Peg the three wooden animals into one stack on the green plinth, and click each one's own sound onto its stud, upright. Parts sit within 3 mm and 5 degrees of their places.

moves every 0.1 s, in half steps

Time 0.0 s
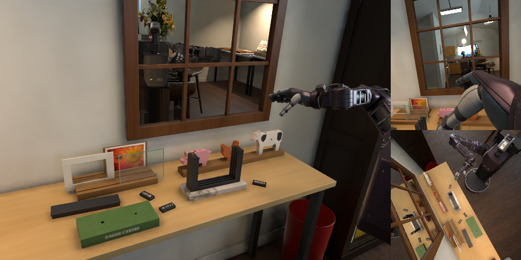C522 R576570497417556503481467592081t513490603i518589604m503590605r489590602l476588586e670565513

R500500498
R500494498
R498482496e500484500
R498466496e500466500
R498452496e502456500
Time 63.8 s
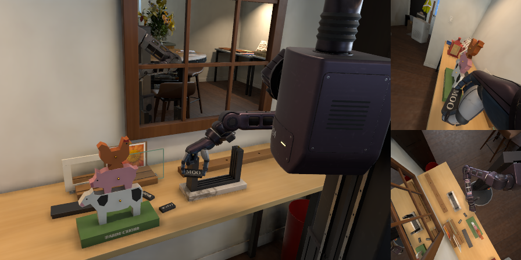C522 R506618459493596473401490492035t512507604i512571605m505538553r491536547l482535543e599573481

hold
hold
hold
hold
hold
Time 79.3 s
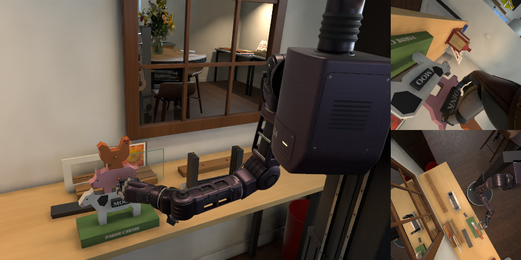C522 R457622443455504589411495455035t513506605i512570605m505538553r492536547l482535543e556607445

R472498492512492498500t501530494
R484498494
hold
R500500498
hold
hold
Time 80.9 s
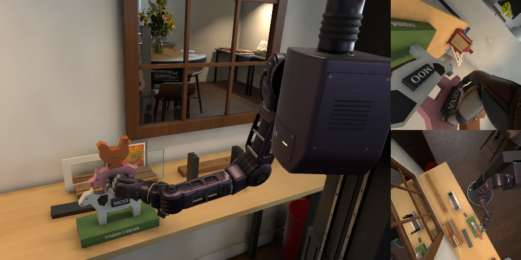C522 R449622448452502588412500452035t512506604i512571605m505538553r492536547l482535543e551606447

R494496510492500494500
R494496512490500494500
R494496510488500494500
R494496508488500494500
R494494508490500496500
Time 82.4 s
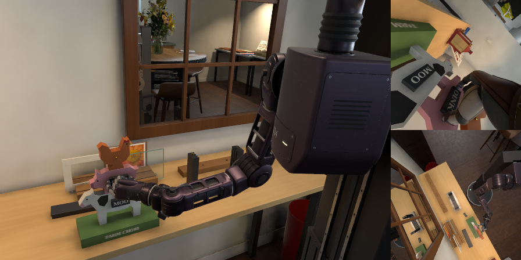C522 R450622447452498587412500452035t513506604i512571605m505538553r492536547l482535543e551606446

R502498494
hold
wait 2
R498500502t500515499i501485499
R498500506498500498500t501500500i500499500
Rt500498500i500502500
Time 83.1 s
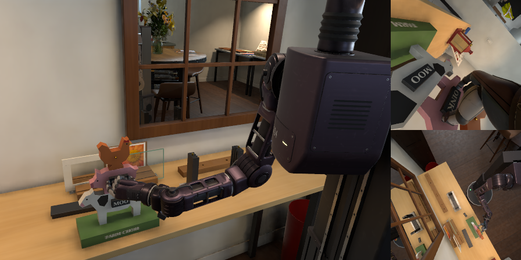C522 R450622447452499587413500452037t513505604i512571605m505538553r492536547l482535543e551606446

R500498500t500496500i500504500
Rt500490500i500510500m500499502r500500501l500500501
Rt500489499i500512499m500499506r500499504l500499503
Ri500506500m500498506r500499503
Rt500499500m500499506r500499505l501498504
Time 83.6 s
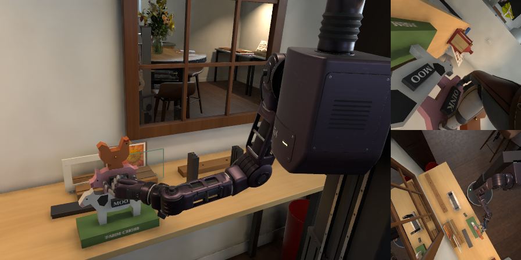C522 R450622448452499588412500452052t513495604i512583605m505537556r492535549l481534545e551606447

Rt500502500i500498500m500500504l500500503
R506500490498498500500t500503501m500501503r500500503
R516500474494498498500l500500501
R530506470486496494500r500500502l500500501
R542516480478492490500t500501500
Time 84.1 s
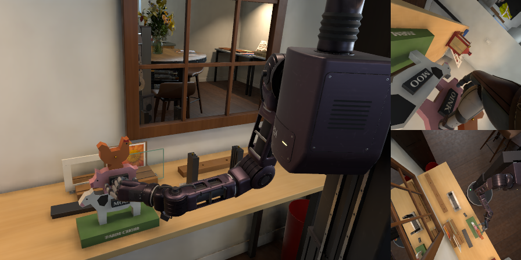C522 R453623444450505587413499450050t513496605i512582605m505537562r492535554l482533548e554607445

R552528500472490486500
R560536517468488486500r500499501l501499501
R566544531468488484500
R568550541468490482500
R566554551468492482500
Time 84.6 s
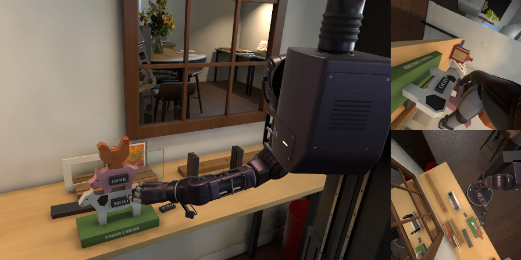C522 R468634449445535576418496442050t513497604i512582605m505537562r492534556l482533550e570603457

R567556557470492480500
R561554563472492478500
R557554572472494476500
R545550570474496476500
R535542566478496478500
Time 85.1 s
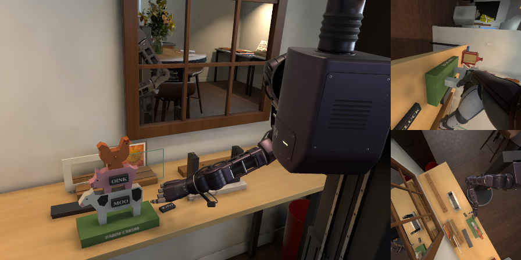C522 R483647464449561561421495439050t513497604i512582605m505537562r492534556l482533550e579591475

R526534556484498480500
R518526544488500484500
R510516526494500488500
R504506512
hold
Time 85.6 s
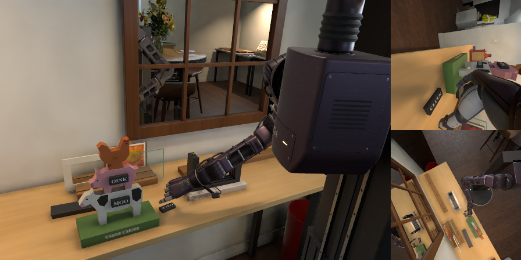C522 R488655475458574553421499438050t513497604i512582605m505537562r492534556l482533550e577584484

R500500498500500500500
hold
hold
R494522504t500497500i500503500
R488542510
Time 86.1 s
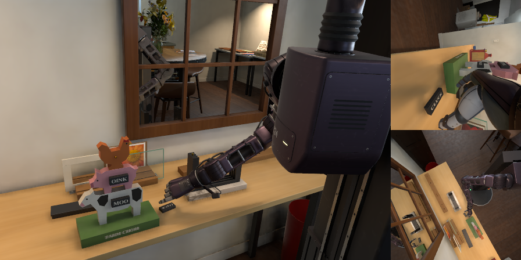C522 R488657476458574553421499438051t513496604i512582605m505537562r492534556l482533550e576585483

R486548512498500500500t500498500
R486542510
R490536508
R494526506
R498514502
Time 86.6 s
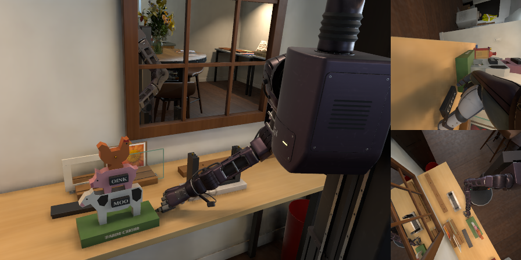C522 R485667479458574552421499438054t513494604i512585605m505537562r492534556l482533550e573592476

hold
hold
hold
Rt500512500i500487500
hold
Rt500511500
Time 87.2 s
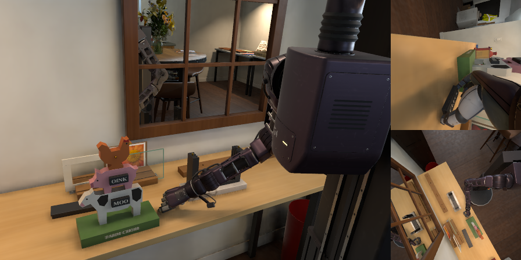C522 R485668479458574552421499438038t513504605i512573605m505537562r492534556l482533550e573592475

Rt500506500i501494500r500500499
Rt501516499i501484499m500500498r500500498l500500498
Rt502526497i502474497m500500497r500500497
Rl501500498
Rt502526496m500500497r500500498l501500498
R498500498t502523497i502479497r500500498
Rt502521497i502481497m500500497r500500498l500500498
Rt502519498i502482498r500500498l500500498
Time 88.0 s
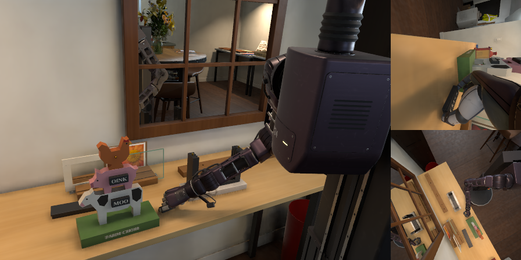C522 R485668479458574552421499438035t512506605i512571605m505537557r492533552l483533546e573592475

R500496498t502521497i502480497m500500497r500500498
R500482498502496498500t502528495i503474495r500500498l500501498
R500468498504492494500t502529495i503473495m500500498r500501498
R506462496508486488500t502530494i503471494m500501498
R516462494512480482500l500501499
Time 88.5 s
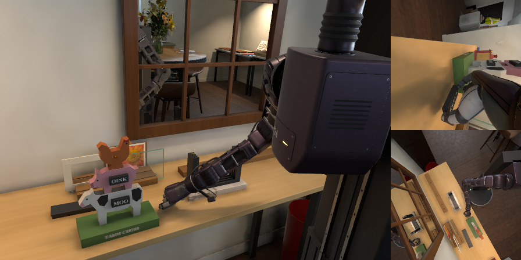C522 R486662479458575552425504434035t513507604i513571605m505537554r492534549l482534544e571585484

R528462492514474478500r499501499
R540464488514472476500
R550466486516472476500
R556466484516472476500
R560466481516472474500r500501499l500501500
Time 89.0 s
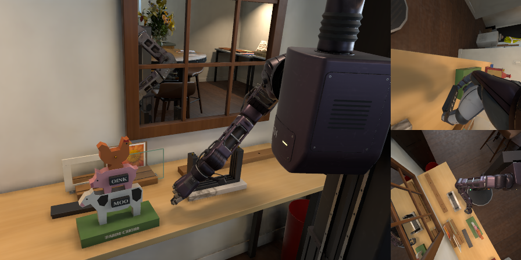C522 R497653476461576552446527420035t513507604i513571605m505538553r491535548l482534543e563565499

R564466481516472474500
R566466481514472476500
R568466481514472476500
R562468481514474478500
R554472484512478480500
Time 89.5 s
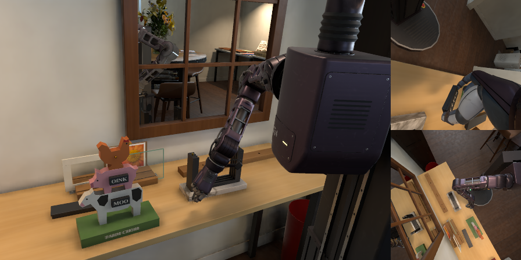C522 R514645472464577553474547415035t513507604i513571605m505538553r491536547l482535543e557550505

R542478488510482484500
R530482490508486488500
R516490492
hold
hold
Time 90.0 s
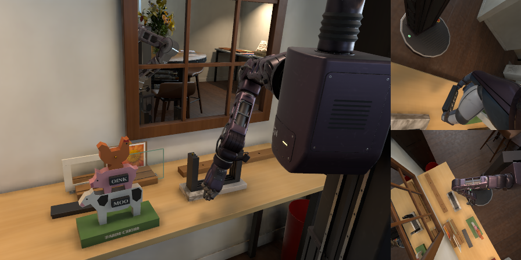C522 R521641470465577554487553416035t513507604i513571605m505538553r491536547l482535543e556545506

hold
hold
hold
R498500498
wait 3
B503502500
B509506500
B516511500
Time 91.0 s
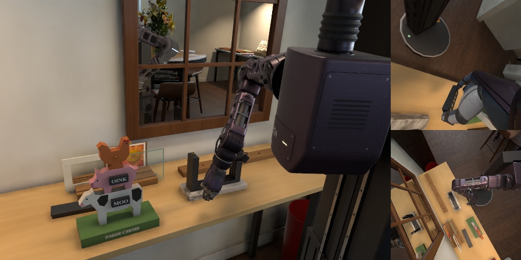C522 R520641469465577554486553416035t513507604i513571605m505538553r491536547l482535543e554545505

B523515500
B529519500
B534522501
B539525501
B544528500
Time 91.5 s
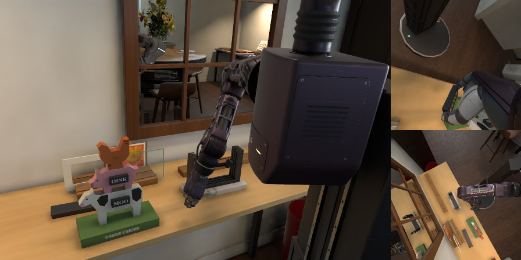C522 R503641457465577554487553416035t513507604i513571605m505538553r491536547l482535543e538546493

B548532500
B551534500
B554536501
B557537501
B559538501
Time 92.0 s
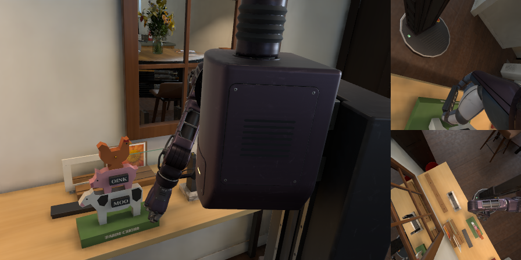C522 R475641436465577554487553416035t513507604i513571605m505538553r491536547l482535543e510545473

B558538500
B559539500
B558538500
B557537501
B555536501
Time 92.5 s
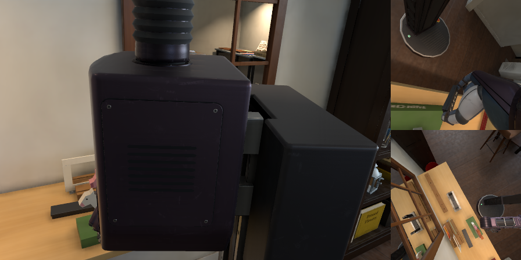C522 R444641414465577554487553416035t513507604i513571605m505538553r491536547l482535543e479545450

B551533500
B548531500
B542528501
B538525501
B533522500
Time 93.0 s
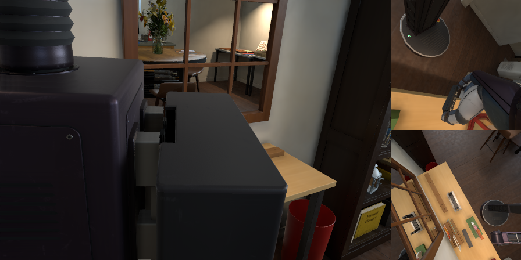C522 R419641396465577554487553416035t513507604i513571605m505538553r491536547l482535543e454545432

B527518500
B521514500
B515509500
B508505500
hold
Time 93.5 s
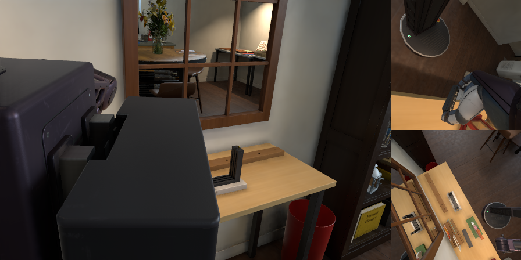C522 R409641388465577554487553416035t513507604i513571605m505538553r491536547l482535543e444545425

hold
R508496510504494496500
R510492520506486490500
R514490530510480484500
R518488538512476480500
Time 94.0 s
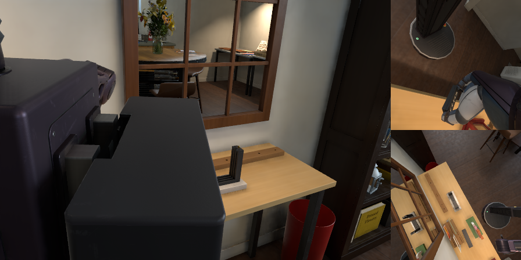C522 R411640393465577554498557418035t513507604i513571605m505538553r491536547l482535543e442541426

R522486544512474478500
R526484546514474476500
R528482544514472476500
R528482542514472476500
R528482540514474478500
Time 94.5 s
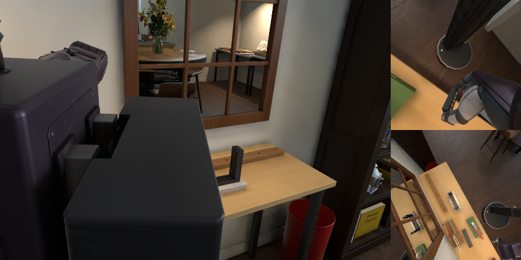C522 R418636405468577554529563428035t513507604i513571605m505538553r491536547l482535543e438530426

R530482540516474478500
R532480538516472476500
R532478536516472476500
R532478536514474478500
R530478534514474478500
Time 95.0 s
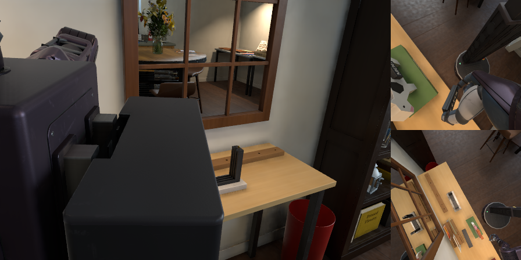C522 R426631415469576557557562447035t513507604i513571605m505538553r491536547l482535543e434522425

R530478534516474476500
R532476532516474476500
R532476530516474478500
R532476528516474478500
R530474528516474478500
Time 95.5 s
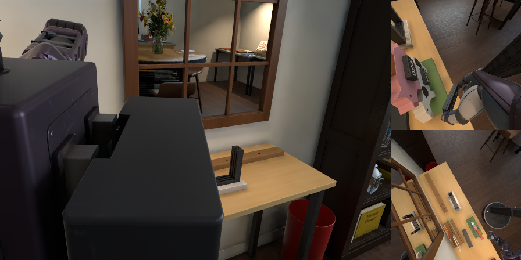C522 R434625423470575559578555469035t513507604i513571605m505538553r491536547l482535543e429518423

R530474528516474478500
R528472526516474478500
R528472524516474478500
R528472524516472478500
R526470524516474478500
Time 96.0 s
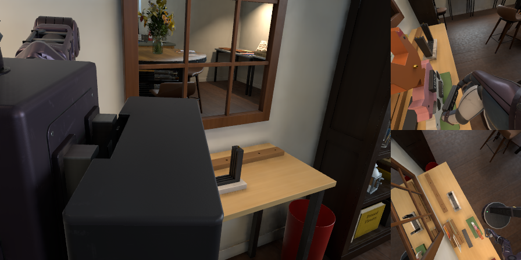C522 R442618431470572562592539500035t513507604i513571605m505538553r491536547l482535543e425517422

R526470522516474478500
R524468522516474478500
R522468522516472478500
R520466520516472478500
R520466518516474480500
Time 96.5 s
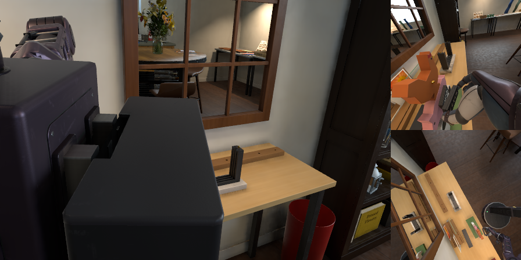C522 R448610438468570564595518527035t513507604i513571605m505538553r491536547l482535543e422517421

R518468516516476482500
R512472512514480484500
R508476510510484486500
R506482508508488490500
R504488504506492492500
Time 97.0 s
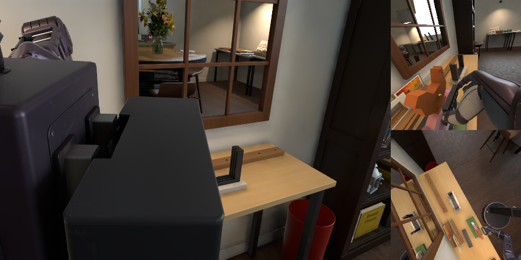C522 R452603441466567566590502544035t513507604i513571605m505538553r491536547l482535543e421518421

R502492500504496496500
hold
hold
hold
R494500504
R488500512
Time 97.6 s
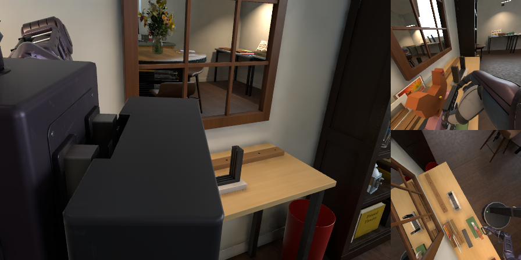C522 R452602442466567566589500546035t513507604i513571605m505538553r491536547l482535543e421518421

R486500514502500500500
R490500512
R494498508
R496498508
R494498508500500498500
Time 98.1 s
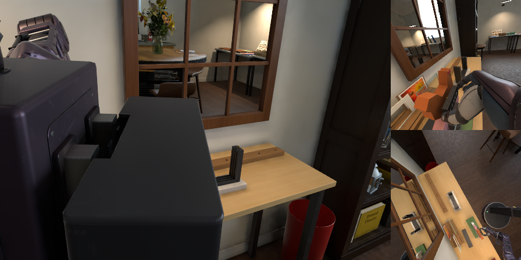C522 R449602446466566567589499546035t513507604i513571605m505538553r491536547l482535543e419517420

R494498508498500498500
R492498510496500498500
R490496514494500496500
R490496516492500494500t503530495i502472494
R488494518488500494500e490474488
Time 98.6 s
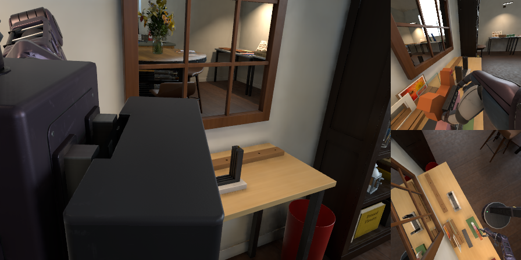C522 R447602449468570564589498546035t513507604i513571605m505538553r491536547l482535543e416513418

R490494518486502494500e494470488
R490494516486500492500e494472488
R490494514484500490500e490476486
R490494514484500492500e484478484
R490496514486500494500t500530494e484484486
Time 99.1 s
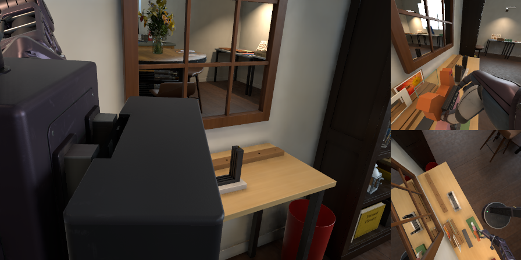C522 R445601454473580554589499546035t515507605i511571605m505538553r491536547l482535543e414506414

R492496512490500494500e488492490
hold
R498500502500500500500
R504504490510500506500
R510506478520500510500
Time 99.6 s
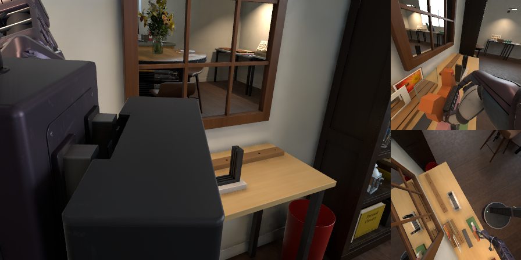C522 R445601455474582552589499546035t512507605i511571605m505538553r491536547l482535543e413505414

R514508472524502512500
R516506468524502512500
R514504468518500510500
R514504472514500508500
R512504476512500506500
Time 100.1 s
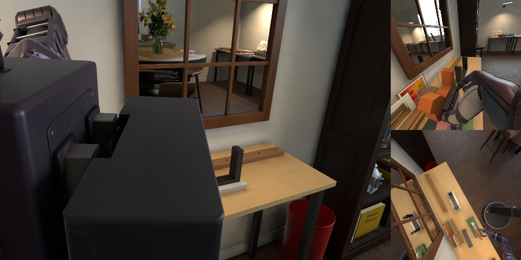C522 R448602448467569565589499545035t513507605i511571605m505538553r491536547l482535543e420513419

R510502480508500504500
R504500488504500502500
hold
hold
R498498500t500523497i503478497
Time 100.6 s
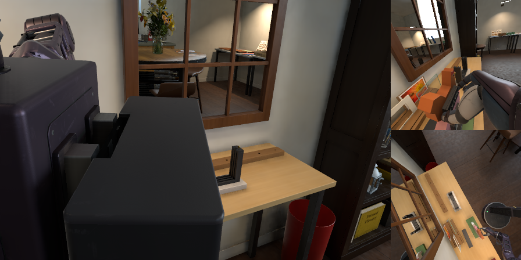C522 R449602446466566568589499545035t513507605i511571605m505538553r491536547l482535543e422516421

R496500504498500498500t500508500i501492500
R496500504t500499500i500501500
Rt500497500i499503500
Rt500495500i500505500
R500498496t500484498i501513499m500499504r500500501l500498502
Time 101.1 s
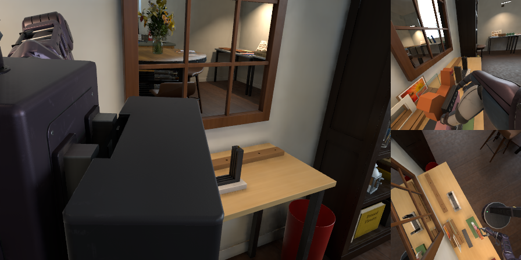C522 R449602447467567567589499545042t513502605i511576605m505538553r491536547l482535543e422515420

R506498484t500484498i501514499m500500505r500498505l500499502
R514498470504502498500t500489498i501511498m500500505r500499504l500498504e502518504
R516496460508506492500m500500505e468534494
R512492460510508488500i501501500m500499504r500500502l500500501e436542481
R506494472508506490500t500501500m500499504l501500501e446536480
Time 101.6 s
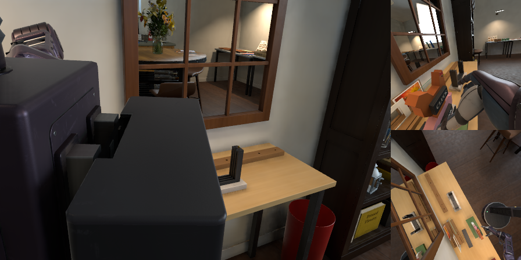C522 R452601440472565571590493542062t513489603i512589603m505537560r492534552l481533547e416521419

Rr500500502l501500501
R500500496500502500500
Rr500500502l500500501
Rl500500501
Rl500500501
